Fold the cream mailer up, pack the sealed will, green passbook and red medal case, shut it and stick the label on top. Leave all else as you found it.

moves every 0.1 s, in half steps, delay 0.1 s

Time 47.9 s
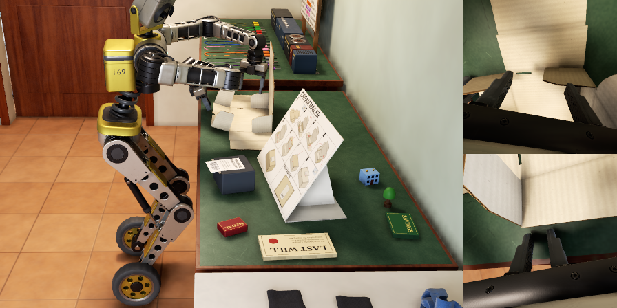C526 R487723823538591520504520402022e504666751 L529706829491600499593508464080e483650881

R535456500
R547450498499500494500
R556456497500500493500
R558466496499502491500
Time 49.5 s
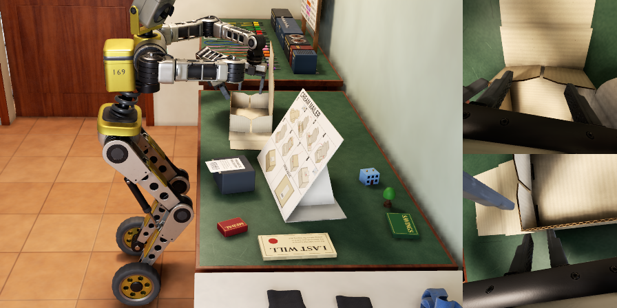C526 R505710822546587519506519402022e507656745 L528706827491600500598509482080e484650880

L489524497504480502500
L488524500501488495500e493502511
Re500506500 L489524502500492488500e489498521
L489526502501492495500e491502512
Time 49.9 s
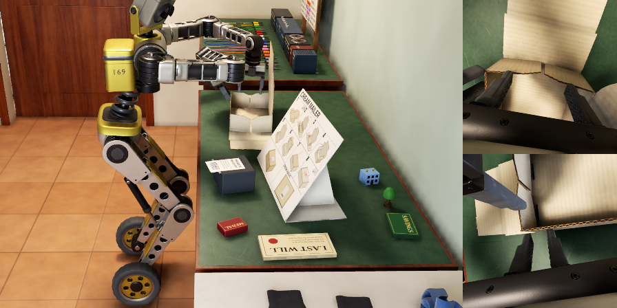C526 R505710822546587519506519402022e507656745 L528707826499600500600501494081e482649882

R503494498500500500500 L493528500501492502500e502514499
R489462486499500510500 L492530498e503516498
R477434469501500521500 Le502514499
R485446439497502523500
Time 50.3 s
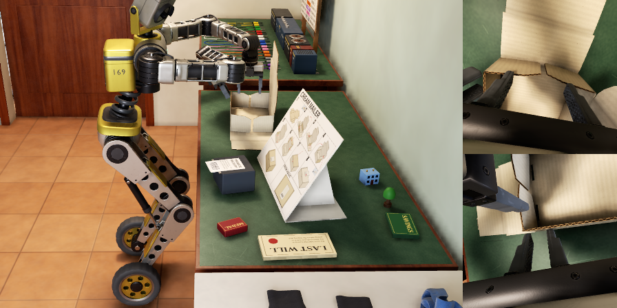C526 R503705820542589519505519402022e508654741 L528707826501600500600499497079e483649882

R505478411492502518500
R515496396490502515500
R516498393490502515500e498506399
R514498394489502516500
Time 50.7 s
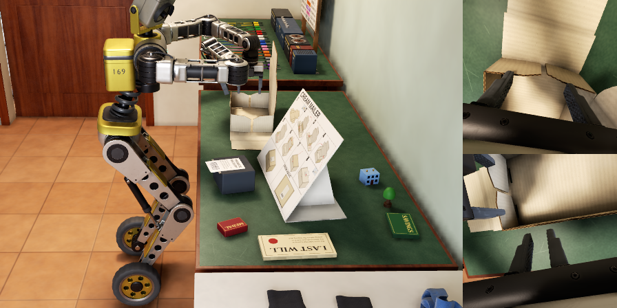C526 R504699801530594515502515401022e509653722 L528707826500600500600500497079e483649882

R516498393489502516500
R516496393489504513500
R516496393489504513500
R514498394490502515500
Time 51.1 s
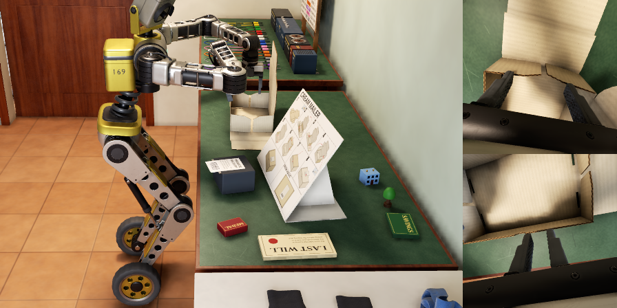C526 R507698779520598508498508400022e504652701 L528707826500600501600500497079e483649882

R517498395490502515500
R517500395491502512500
R518504397491502512500
R518508397493502511500
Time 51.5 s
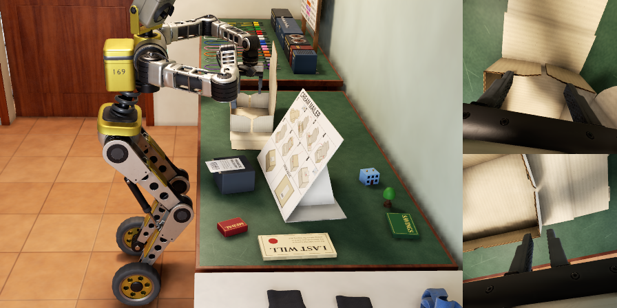C526 R510698756511599501497502400022e494652682 L528707826500600500600500497079e483649882

R521512397496500509500
R523514398497500506500
R522516399497500506500
R522516399497500506500
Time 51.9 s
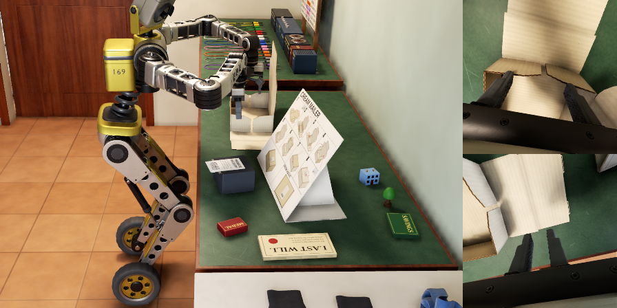C526 R514700734505600499496499400022e480653669 L528707826500600500600500497079e483649882

R521520402496500505500
R519538414496500505500
R515562431
R509584460499500503500
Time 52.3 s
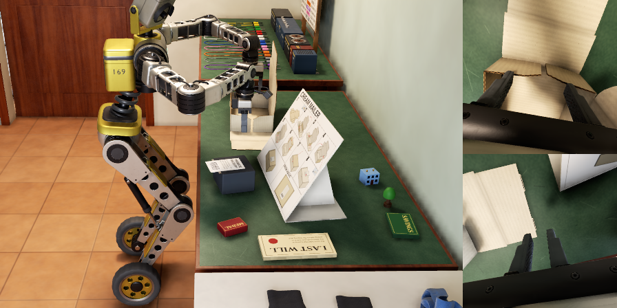C526 R518707715501600497497497400022e469654662 L528707826500600500600500497079e483649882

R504592486
R502562499
R501522502
hold
